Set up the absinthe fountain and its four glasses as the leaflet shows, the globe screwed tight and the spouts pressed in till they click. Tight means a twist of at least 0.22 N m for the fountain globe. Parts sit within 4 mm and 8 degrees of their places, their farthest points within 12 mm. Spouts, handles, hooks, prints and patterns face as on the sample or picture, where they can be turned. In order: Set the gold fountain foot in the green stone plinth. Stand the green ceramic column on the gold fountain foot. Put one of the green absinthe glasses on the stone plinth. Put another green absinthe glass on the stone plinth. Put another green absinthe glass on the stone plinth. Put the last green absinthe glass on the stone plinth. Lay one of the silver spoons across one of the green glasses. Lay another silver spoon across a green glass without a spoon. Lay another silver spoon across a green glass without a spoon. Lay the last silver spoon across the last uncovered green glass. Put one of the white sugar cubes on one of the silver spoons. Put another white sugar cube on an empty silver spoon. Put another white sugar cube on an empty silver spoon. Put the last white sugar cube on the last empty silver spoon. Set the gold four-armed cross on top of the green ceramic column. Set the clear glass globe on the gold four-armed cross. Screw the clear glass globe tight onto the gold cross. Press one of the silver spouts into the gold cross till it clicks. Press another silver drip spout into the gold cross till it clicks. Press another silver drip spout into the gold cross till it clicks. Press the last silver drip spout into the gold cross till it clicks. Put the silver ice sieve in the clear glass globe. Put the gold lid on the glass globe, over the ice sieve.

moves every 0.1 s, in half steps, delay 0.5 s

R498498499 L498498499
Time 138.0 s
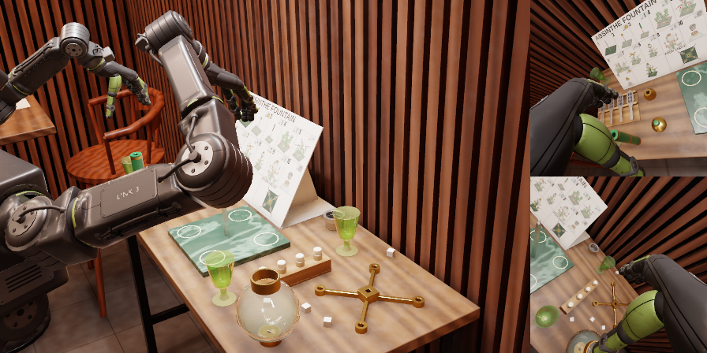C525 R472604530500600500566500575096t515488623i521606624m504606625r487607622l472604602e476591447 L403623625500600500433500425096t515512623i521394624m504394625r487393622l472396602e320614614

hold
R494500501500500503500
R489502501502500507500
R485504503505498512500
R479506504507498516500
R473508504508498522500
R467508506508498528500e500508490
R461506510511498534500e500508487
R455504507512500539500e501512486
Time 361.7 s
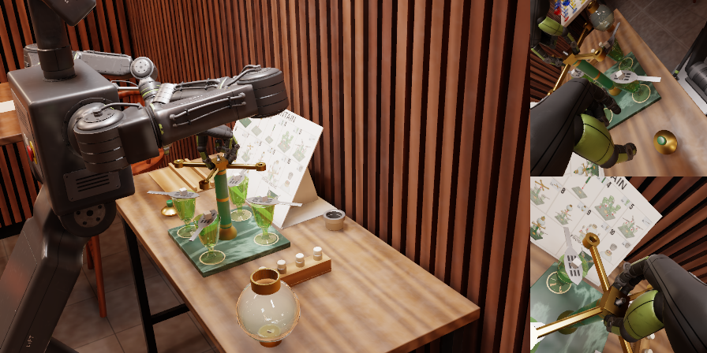C525 R460657602505600500586496552032t514523624i523570625m506570625r490543556l478542550e493593540 L416661646500600500450500587030t515484625i515422626m507456574r490460566l479461560e334601673

R581474439500478503500r500499504l500499503
R589486423500472503500e528494337
R585494412502466501500t500499500m500501500r500500502l500500502e509500321
R576498407500460500500r500500502
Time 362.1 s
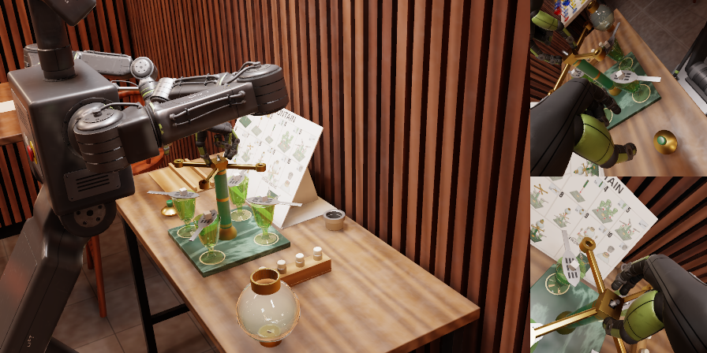C525 R461651602505600500585496552051t514514624i523580626m506580626r490542557l478541552e494589536 L416661646500600500450500587030t515484625i515422626m507456574r490460566l479461560e334601673

R564502400499458502500r500500502
R555506392499456502500r500500502l501500502
R543510388502456501500
R533514387502454501500
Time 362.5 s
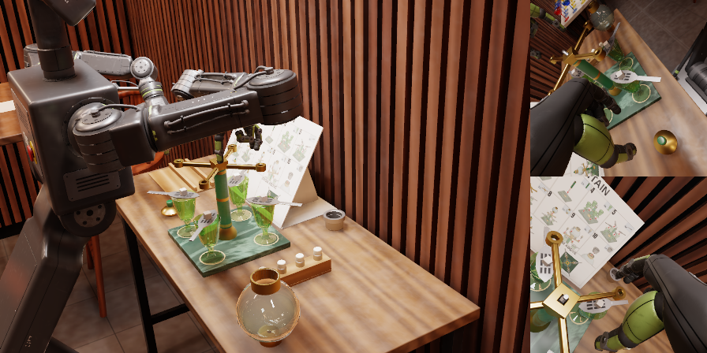C525 R479646588504600501575496566088t515495624i523598626m506598626r490541562l478540556e500588502 L416661646500600500450500587030t515484625i515422626m507456574r490460566l479461560e334601673

R520518387500454500500r500500501
R509520388498456499500
R497524387497456500500
R490526383497456500500
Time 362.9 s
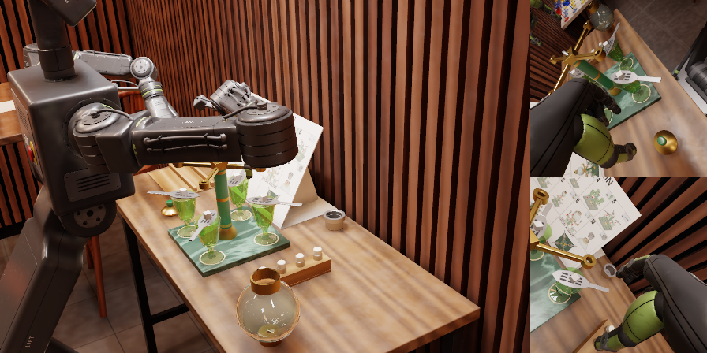C525 R492648566502600501550498586088t515496624i523598626m506598626r490541565l479539558e489594464 L416661646500600500450500587030t515484625i515422626m507456574r490460566l479461560e334601673

R482530382497458500500
R478532384497460500500e416518457
R479536390497464500500e426522468
R483538398498468499500e435518475
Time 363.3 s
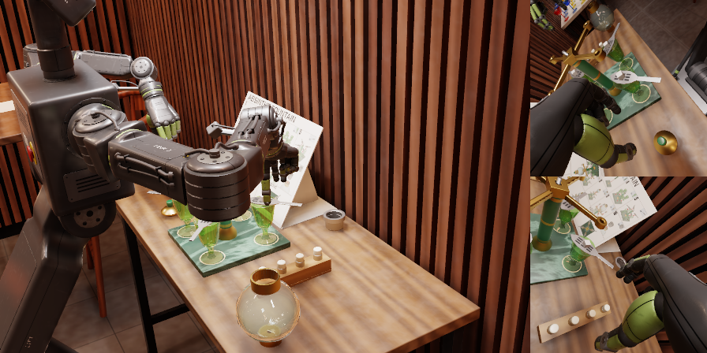C525 R495652542501600502520498598088t515496624i523598626m506598626r490541566l479540559e470600443 L416661646500600500450500587030t515484625i515422626m507456574r490460566l479461560e334601673

R491538420497476500500
R497534443497484500500
R501520470
hold
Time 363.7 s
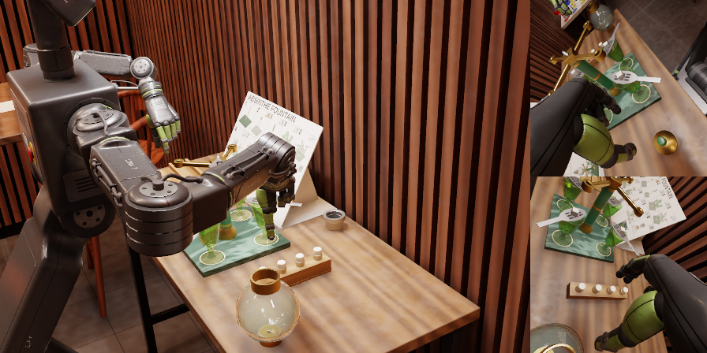C525 R491659517500600501490499600088t515496624i523598626m506598626r490541566l479540559e451604432 L416661646500600500450500587030t515484625i515422626m507456574r490460566l479461560e334601673

R501500498
hold
hold
hold
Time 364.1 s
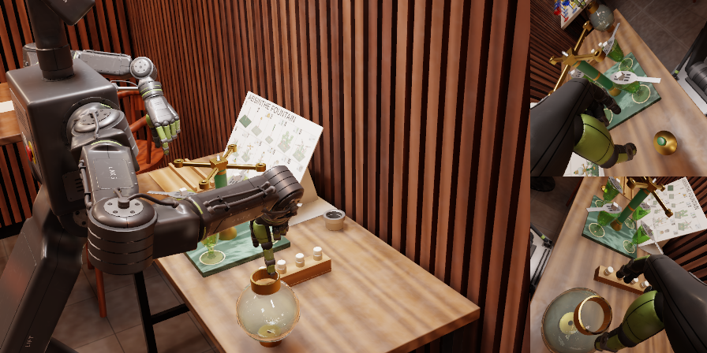C525 R489666501500600501476499597088t515496624i523598626m506598626r490541566l479540559e444605430 L416661646500600500450500587030t515484625i515422626m507456574r490460566l479461560e334601673

hold
R499498502
R499498504
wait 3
R497518497t500505500i500496500m500496500
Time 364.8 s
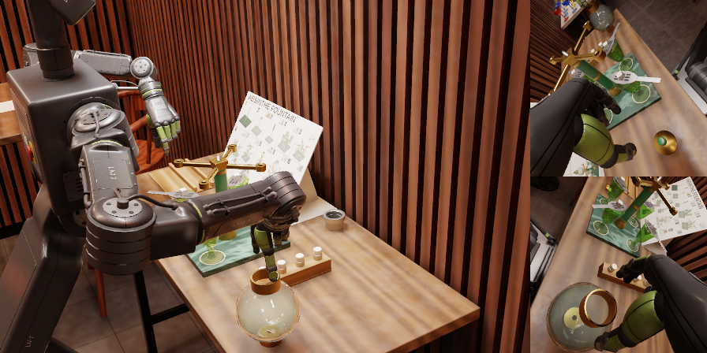C525 R490667500500600500475500597088t515496624i523598626m506598626r490541566l479540559e444605430 L416661646500600500450500587030t515484625i515422626m507456574r490460566l479461560e334601673

R497534495
R498542496t500505500i500496500m500496500
R500540497t500504500i500496500m500496500
R500532500t500505500i500496500m500496500
R500522500i500496500m500495500
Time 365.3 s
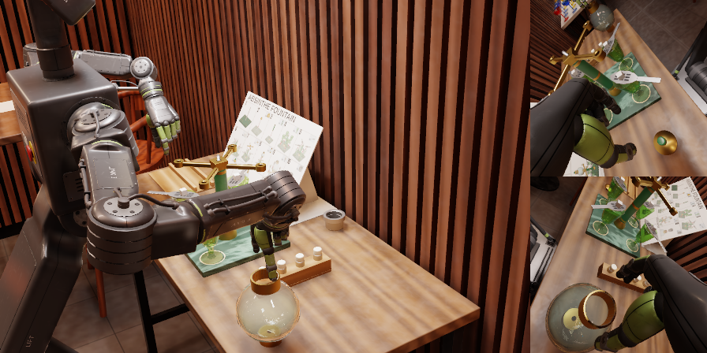C525 R490667501500600500475500597087t515496624i523598626m506598626r490541566l479540559e445605430 L416661646500600500450500587030t515484625i515422626m507456574r490460566l479461560e334601673

Rt500504500i500496500m500495500
R499502502t500504500i500496500m500495500
Rt500504500i501496500m500495500
Rt500504500i501496500m500495500
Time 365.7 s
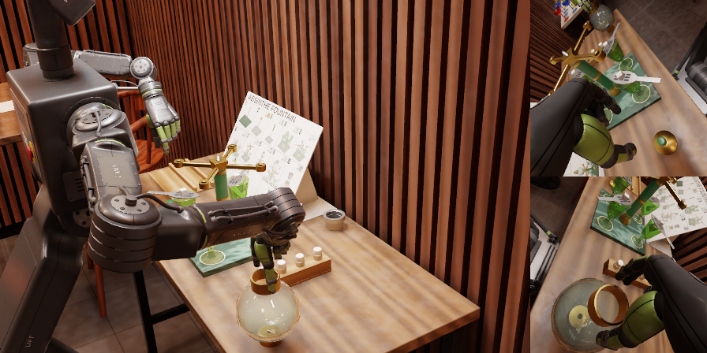C525 R489677500500600500475500597074t515503624i523591626m506592626r490541566l479540559e447604431 L416661646500600500450500587030t515484625i515422626m507456574r490460566l479461560e334601673

Rt500504500i500496500m500495500
Rt500504500i500495500m500495500
Rt500504500i500495500m500495500
Rt500504500i500495500m500494500
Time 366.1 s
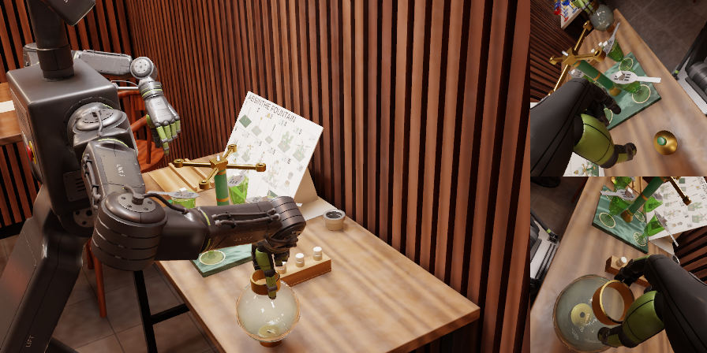C525 R489678500500600500475500597065t515507624i523587626m506587626r490541566l479540559e447604431 L416661646500600500450500587030t515484625i515422626m507456574r490460566l479461560e334601673

Rt501500500i500499500m500499500
Rt501513499i499494499m500494498r500500499l500500499
Rt502527495i499488498m500488496r500500497l500500497
Rt502536491i498483497m500484495
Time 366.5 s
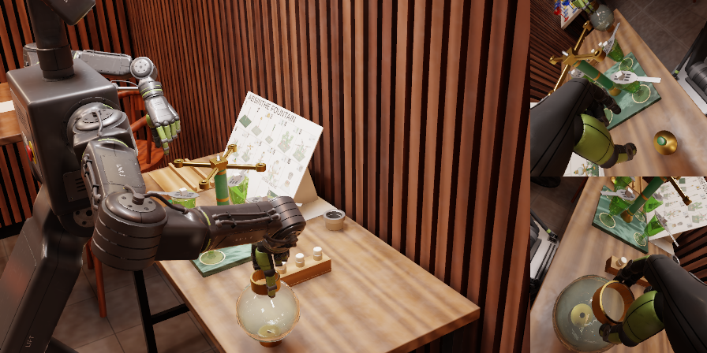C525 R489678500500600500475500597055t515511624i524582626m506581626r490541566l479540559e447604431 L416661646500600500450500587030t515484625i515422626m507456574r490460566l479461560e334601673

Rt502534492r500500497
Rt503535491i498481497m499482495r500500497l501501498
Rl501501498
Rr500500497l501501498
Rm500482495r500500497l500500498
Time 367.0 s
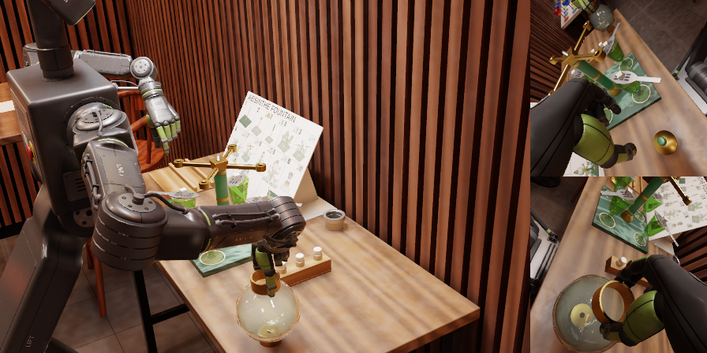C525 R489678500500600500475500597050t515514624i524580625m506578625r490541564l479540557e447604431 L416661646500600500450500587030t515484625i515422626m507456574r490460566l479461560e334601673

R500496500
R496482505500498500500r500501497l500500498
R492464516500496500500
R484446539500490500500
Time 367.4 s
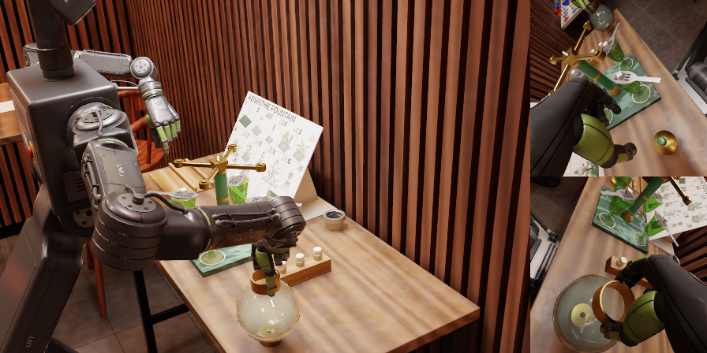C525 R489678500500600500475500597050t515514624i524580625m505578625r490541561l479541555e447604431 L416661646500600500450500587030t515484625i515422626m507456574r490460566l479461560e334601673

R476434561500482500500t503535491r499501499l500501499
R472424578500474500500
R472420588500468500500
R472418594500464500500
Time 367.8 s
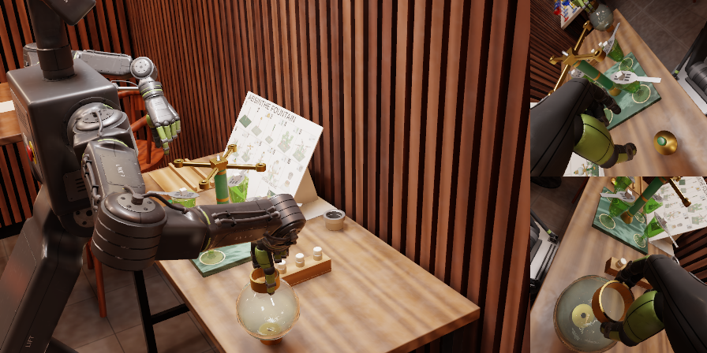C525 R488675502500600500474500597050t515514624i524580625m506578625r490541557l479541552e447604431 L416661646500600500450500587030t515484625i515422626m507456574r490460566l479461560e334601673

R473418597499462502500
R474418598500458500500r500501499
R474422598500456500500
R476422596500456500500e590444605
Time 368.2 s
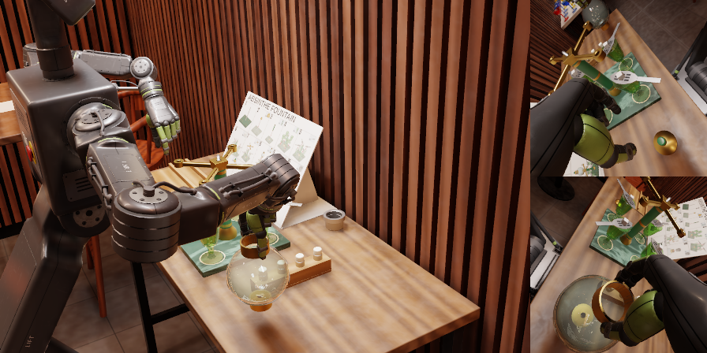C525 R483660517500600500457500590050t515514624i524580625m506578625r490542557l478542551e457602435 L416661646500600500450500587030t515484625i515422626m507456574r490460566l479461560e334601673

R474424598500454500500
R475424601500454500500
R472428601500454500500
R472430601501456498500e538452640
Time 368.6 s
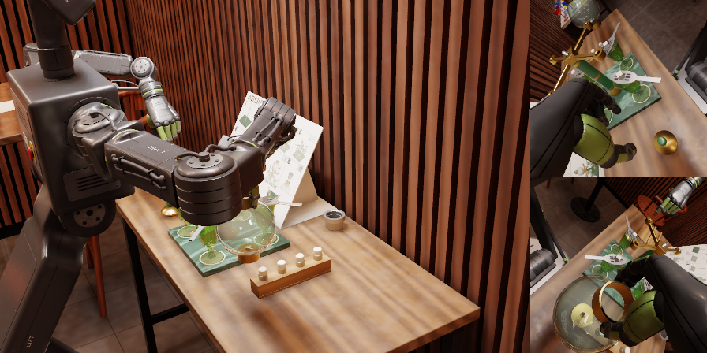C525 R478644539500600500432500573050t515514624i524580625m506578625r490543556l478542551e479595452 L416661646500600500450500587030t515484625i515422626m507456574r490460566l479461560e334601673

R472432601501458498500e521454641
R471434602500460500500e507458643
R466440604500464500500e495468646
R463448602501468498500e481472637
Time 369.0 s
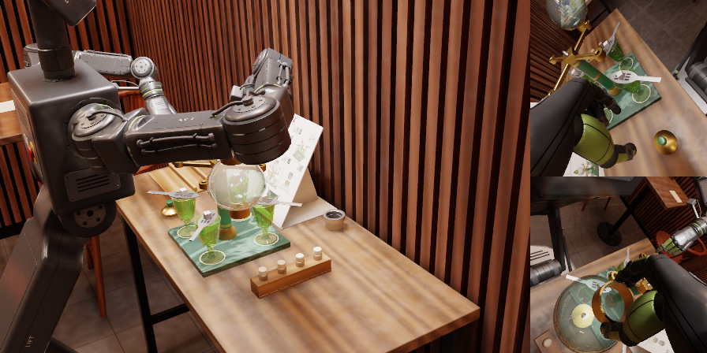C525 R473628561500600499411500545050t515514624i524580625m506578625r490543556l478542551e494584479 L416661646500600500450500587030t515484625i515422626m507456574r490460566l479461560e334601673

R463462596501474498500e472480627
R469480576501482498500e473490599
R477498551500488500500e478500568
R488504524e488502534
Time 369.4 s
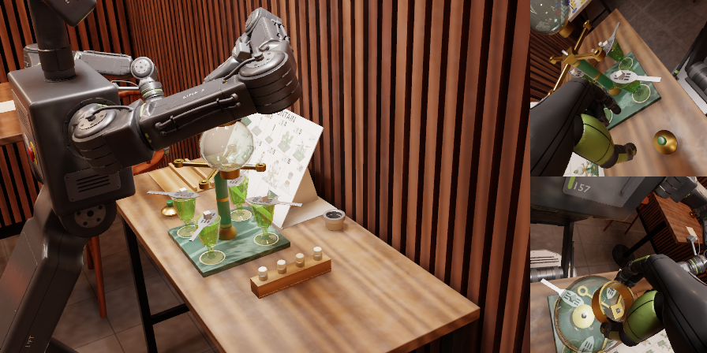C525 R467615584500600500401500517050t515514624i524579625m506578625r490543556l478542551e497575510 L416661646500600500450500587030t515484625i515422626m507456574r490460566l479461560e334601673

hold
hold
hold
hold
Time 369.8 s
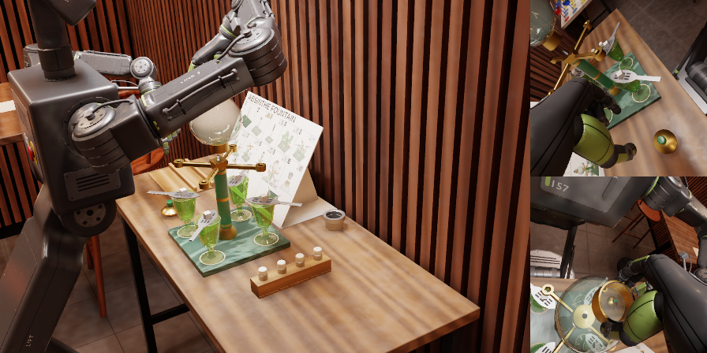C525 R460611602500600499400500501050t515514624i524580625m506578625r490543556l478542551e491572532 L416661646500600500450500587030t515484625i515422626m507456574r490460566l479461560e334601673

hold
hold
Rt502535490
R498494493
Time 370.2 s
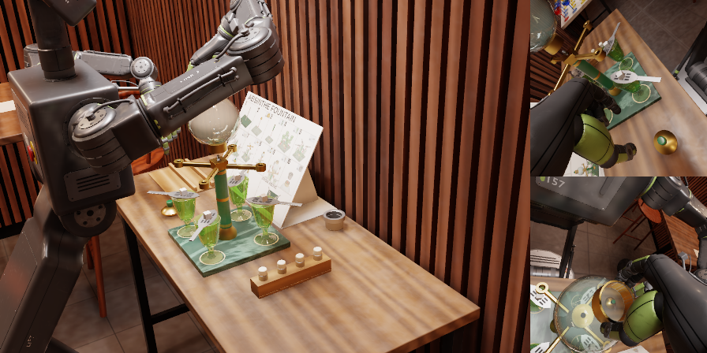C525 R461611602500600500400500501050t515514624i524580625m506578625r490543556l478542551e491572533 L416661646500600500451500587030t515484625i515422626m507456574r490460566l479461560e334601673

hold
R499494494
hold
hold
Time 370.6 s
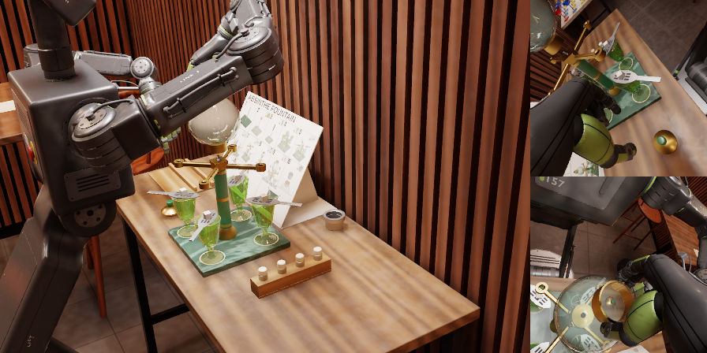C525 R460611602500600500400500501050t515514624i524580625m506578625r490543556l478542551e491572533 L416661646500600500450500587030t515484625i515422626m507456574r490460566l479461560e334601673

hold
R498500499
R498506499
R498508499499498502500
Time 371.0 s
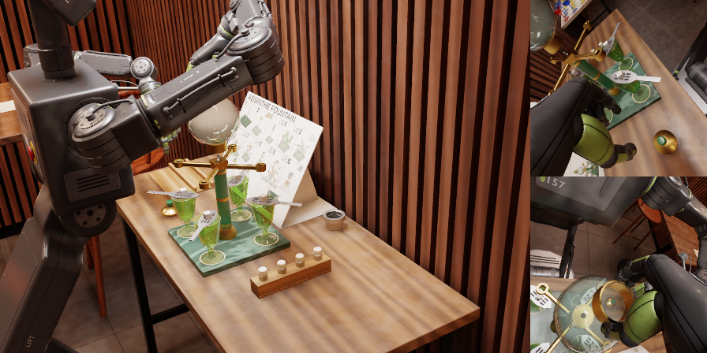C525 R460611602500600500400500501050t514514624i524579625m506578625r490543556l478542551e491572532 L416661646500600500450500587030t515484625i515422626m507456574r490460566l479461560e334601673

R497508500
R499506502
R500506500
R498506499
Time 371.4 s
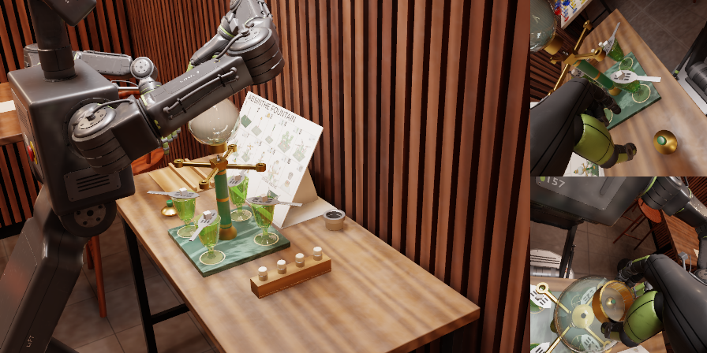C525 R460612602500600500400500501050t514514624i524579625m506578625r490543556l478542551e491573533 L416661646500600500450500587030t515484625i515422626m507456574r490460566l479461560e334601673

R498508499
R500508497
R498506496499500502500
R498506496
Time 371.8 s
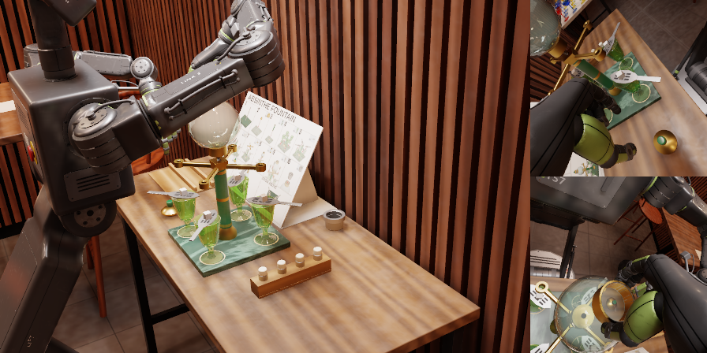C525 R460614603499600499400499500050t514514624i524579625m506578625r490543556l478542551e491574534 L416661646500600500450500587030t515484625i515422626m507456574r490460566l479461560e334601673

R498508499
R497506497
R497494497
Rt504536491m500484496
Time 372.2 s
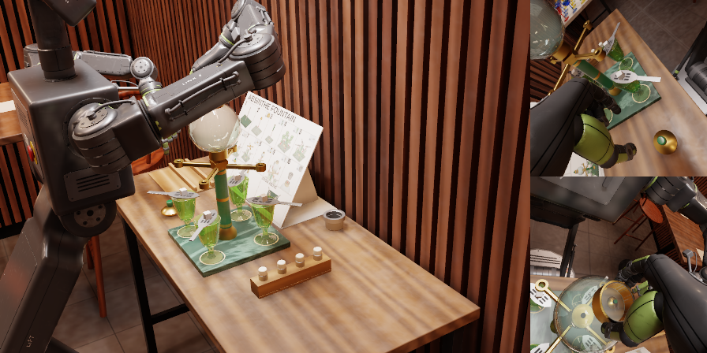C525 R460617603499600498400499501050t514514624i524579625m506578625r490543556l478542551e492576534 L416661646500600500450500587030t515484625i515422626m507456574r490460566l479461560e334601673

hold
R498496496
hold
hold
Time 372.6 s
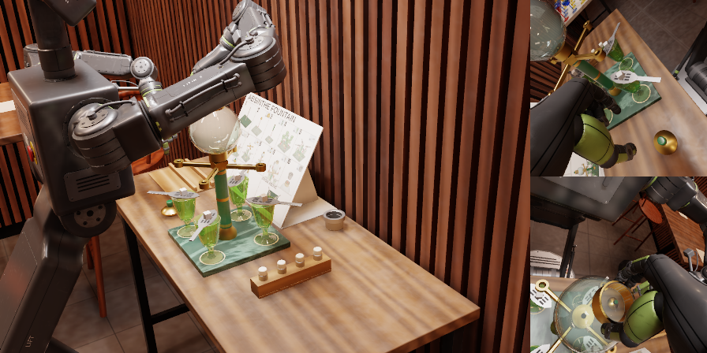C525 R460617603498600498400498501050t514513624i524579625m506577625r490543556l478542551e492577534 L416661646500600500451500587030t515484625i515422626m507456574r490460566l479461560e334601673

R497496497501544498500t503532492i498484497m500486496
R497496497500588497500t503529494i498486498m500487497e516474423
R498496496501604498500t502528495i498487498m500489498e508458411
R498498496500604500500t502526495i499488498m501490498
R497498497500606500500t503525496e477426427
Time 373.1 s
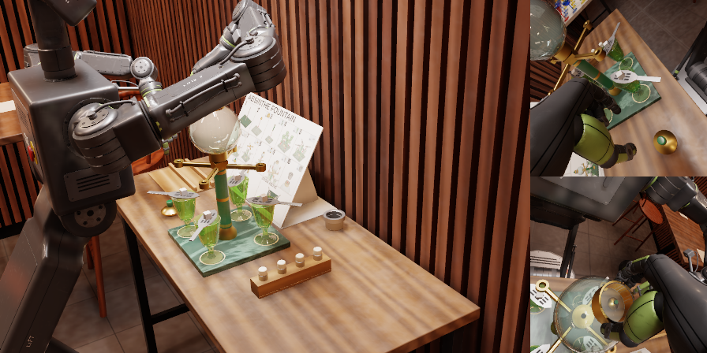C525 R460617603499600498400499504050t514513624i524578625m506577625r490543556l478542551e492577534 L416661646500600500450500587030t515484625i515422626m507456574r490460566l479461560e334601673

R497498497498606499500i499489499m501490498
R497498497500602497500t505525496i498490499m500491498e425382465
R497498497500598497500t506524496i498491499
R494498498498596499500m500492498e354362520
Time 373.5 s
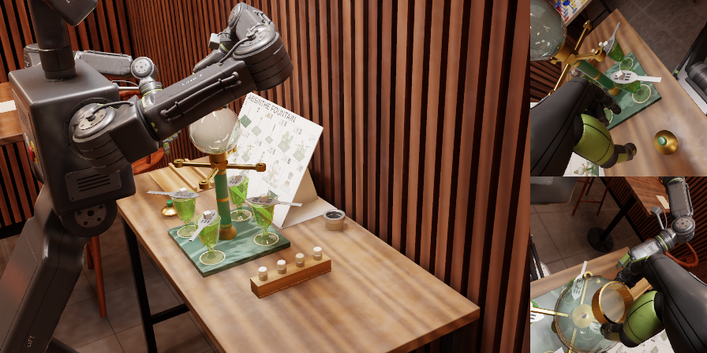C525 R461617603499600498424500565050t513512624i524578625m506577625r490543556l478542551e494569517 L416661646500600500451500587030t515484625i515422626m507456574r490460566l479461560e334601673

R496498499498596499500t507524496
R497496497498598499500
R498496499498600496500e322442572
R498498499498602496500e377478568
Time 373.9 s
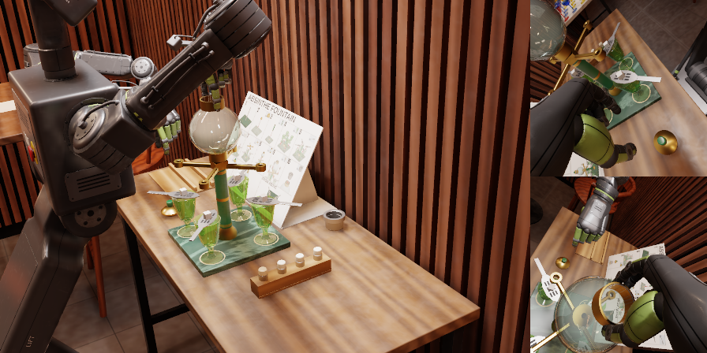C525 R461617603498600499497501600050t512512624i524578625m506577625r490543556l478542551e479546509 L416661646500600500450500587030t515484625i515422626m507456574r490460566l479461560e334601673

R497498500498604499500e444502563
R499498502498604499500t508523496e492516563
R499498502498604499500e523528570
R497498503498606499500e542538575
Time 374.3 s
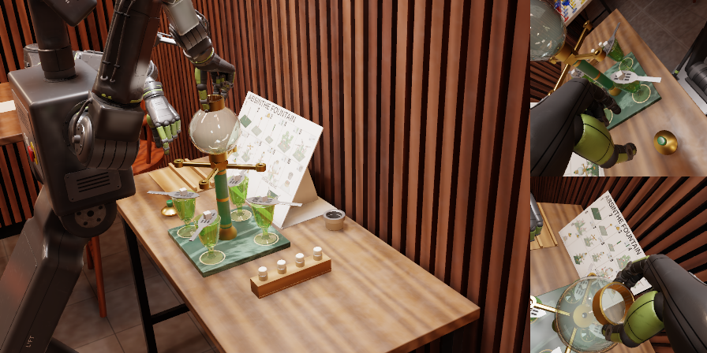C525 R460617603498600499556502583051t512512624i524578625m506577625r490543556l478542551e441525520 L416661646500600500451500587030t515484625i515422626m507456574r490460566l479461560e334601673

R498498506500606500500e556550580
R498498506500606500500e566560577
R501496506500604500500e571570571
R501496506500604500500e575580564
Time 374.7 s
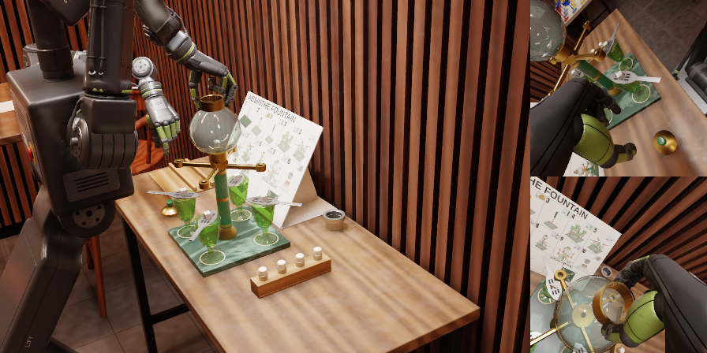C525 R460617602499600499598501521051t513512624i523578625m506577625r490543556l478542551e436527532 L416661646500600500450500587030t515484625i515422626m507456574r490460566l479461560e334601673

R501496506500604500500t508522497i498488498m500489498e577586555
R502496504500582500500e559570538
R503498503500540500500
R504496501500512500500t506519497i499485498m501487497
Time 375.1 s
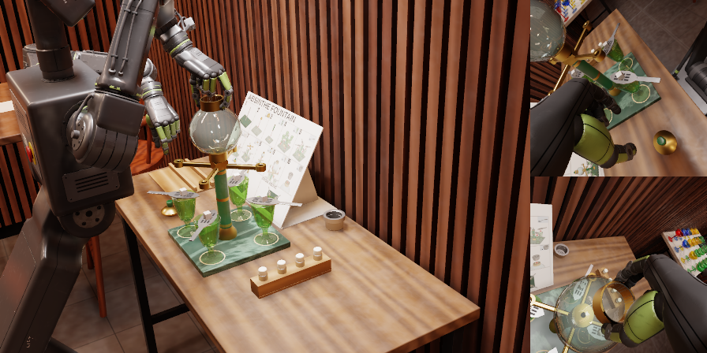C525 R460617602499600499584500446051t513514624i523580626m506579626r490543556l478542551e449538547 L416661646500600500450500587030t515484625i515422626m507456574r490460566l479461560e334601673

R504496501
hold
R501496498
hold
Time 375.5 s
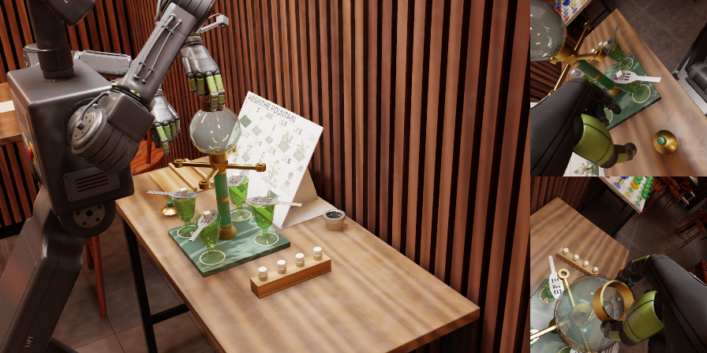C525 R460617603499600498542499409051t515515624i523582625m505580626r490543556l478542551e460551555 L416661646500600500450500587030t515484625i515422626m507456574r490460566l479461560e334601673

hold
Rt502520497
R503498500t501512498i499491499m500493498
R504500501501496498500t500502500i500499500m500499500
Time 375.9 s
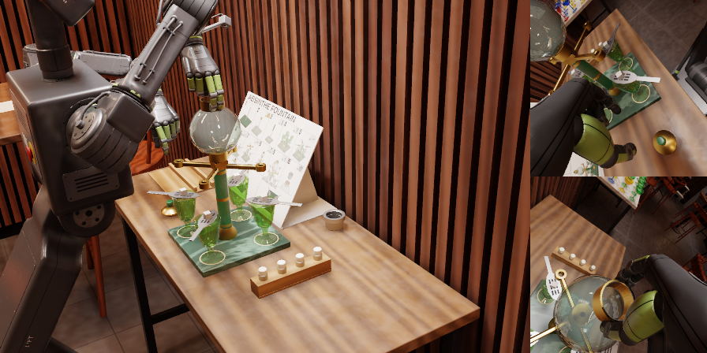C525 R459617602499600498541499409051t517515624i523581625m506579626r490543556l478542551e461551555 L416661646500600500450500587030t515484625i515422626m507456574r490460566l479461560e334601673

R506500502503492497500t500498500i500502500m500502500e510508500
R504498501503488497500t501496500i500504500m500504500
R504498498500480500500t501491500i500507500m501507500r500499501l500499501e518512497
R503498497500464500500t500492500i500508500m501507499r500497503l500499504e528518492
R501500496500442500500t499495500i500503500r500498506l500499503
R499498494500416500500i500499500m500501500r500499504l501499506
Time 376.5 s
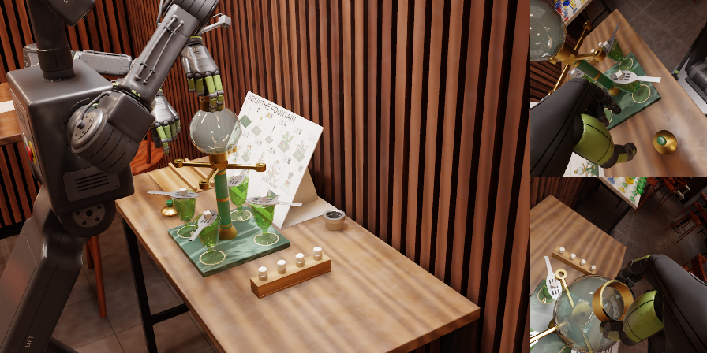C525 R459617603499600499543499410053t515514624i523582625m505580626r490543556l478542551e461552555 L416661646500600500450500587030t515484625i515422626m507456574r490460566l479461560e334601673

R498496493500398500500t499500500m500499500r500500503
R498496493500390500500r500500502l501499504e531482443
R499498494497390500500r500500502l500500502e535486435
R501498496497390500500r500500502l500500501
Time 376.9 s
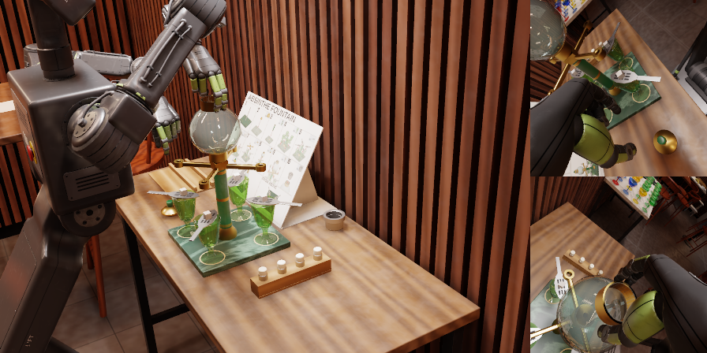C525 R461617603500600500561500421068t516506624i523590626m506588625r490541558l478541553e466554552 L416661646500600500450500587030t515484625i515422626m507456574r490460566l479461560e334601673

R500500497499390502500r500500502l500500501
R498500496500390500500r500500502
R498498496500390500500r500500502
R497498497500388500500
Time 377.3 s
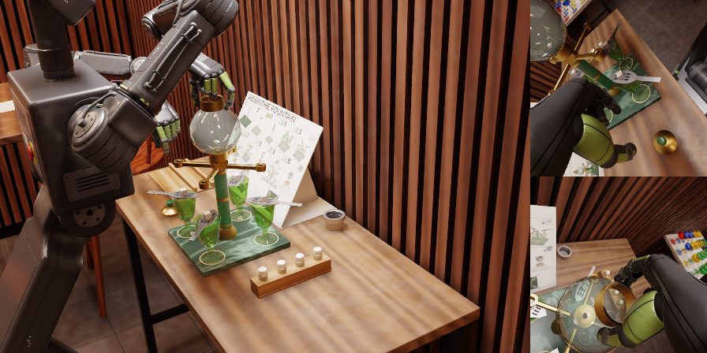C525 R460617603500600500599500484068t515505624i523588626m506588625r490540563l479539558e473550540 L416661646500600500450500587030t515484625i515422626m507456574r490460566l479461560e334601673

R497498497500392500500
R497498497500400500500
R500496497500406500500e528560466
R498498499500406500500
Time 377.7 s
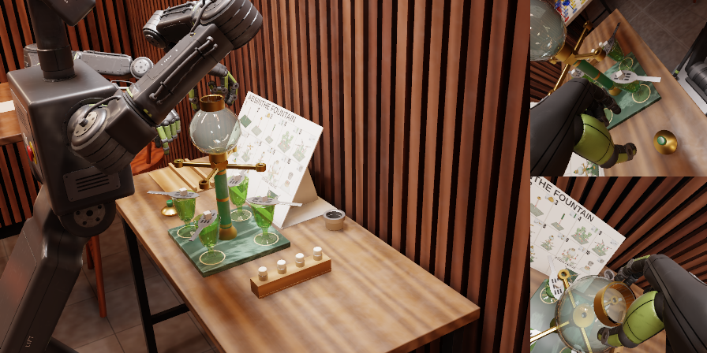C525 R460617602500600500579500562068t515505624i523588626m506588625r490540565l478539560e487558522 L416661646500600500450500587030t515484625i515422626m507456574r490460566l479461560e334601673

R498498499500406500500e526594516
R500498497500404500500e521606541
R501498496499400502500
R500498497500394500500
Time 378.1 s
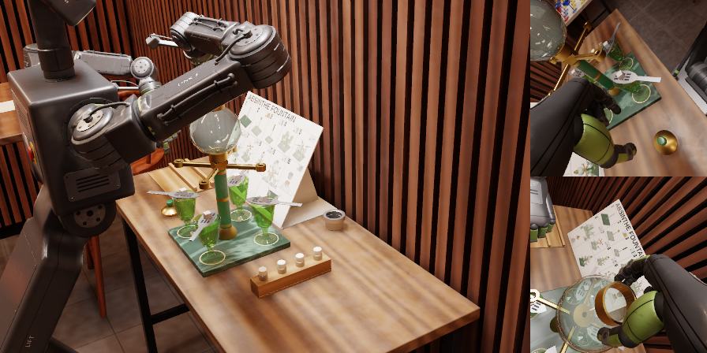C525 R460617602501600500505500600068t515505624i523588626m506588625r490540566l478539560e496573511 L416661646500600500450500587030t515484625i515422626m507456574r490460566l479461560e334601673

R498498499501390498500
R497498497501388498500e476502586
R498498496498388499500e468482587
R501498496500390497500e460456586
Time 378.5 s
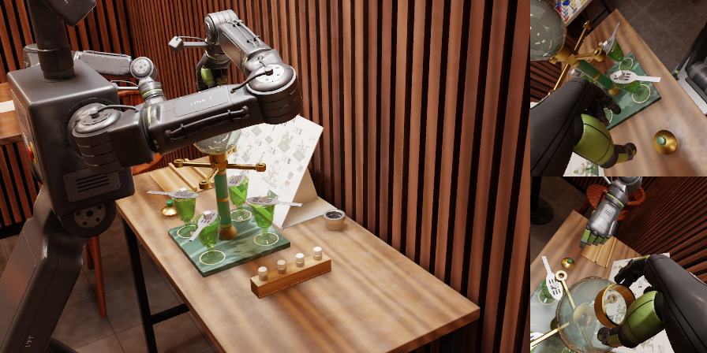C525 R461617602500600500446500584068t515505624i523588626m506588625r490540566l478539560e500591518 L416661646500600500450500587030t515484625i515422626m507456574r490460566l479461560e334601673

R500498497500390497500e452438577
R500498497500392497500e446428569
R500500497498400499500e438412557
R501498496500412500500e430394541
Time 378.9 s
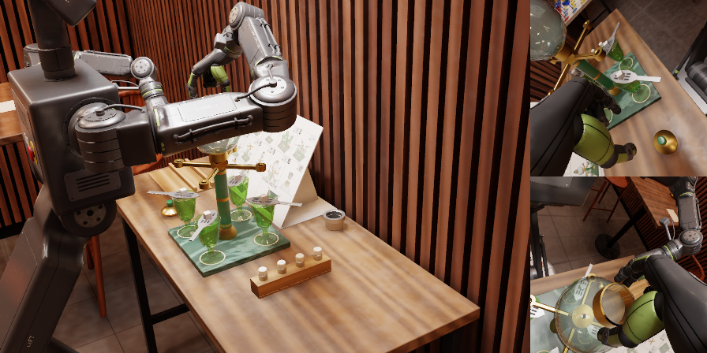C525 R460617602500600500402500518068t515505624i523588626m506588625r490540566l478539560e495593535 L416661646500600500450500587030t515484625i515422626m507456574r490460566l479461560e334601673

R503498497500446500500e448426522
hold
hold
hold
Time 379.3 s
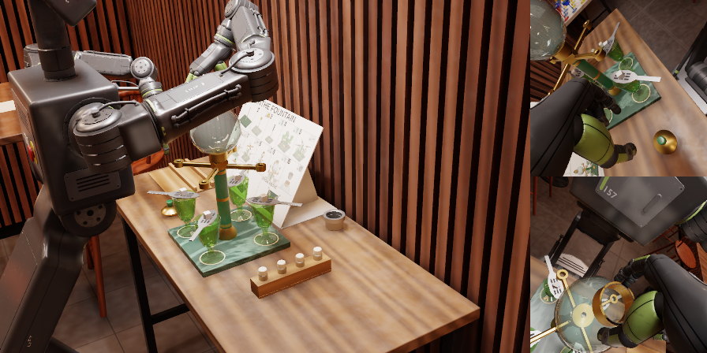C525 R460617603500600500419500441068t515505624i523588626m506588625r490540566l478539560e484578550 L416661646500600500450500587030t515484625i515422626m507456574r490460566l479461560e334601673

R500498497
hold
R495498496
R495498496
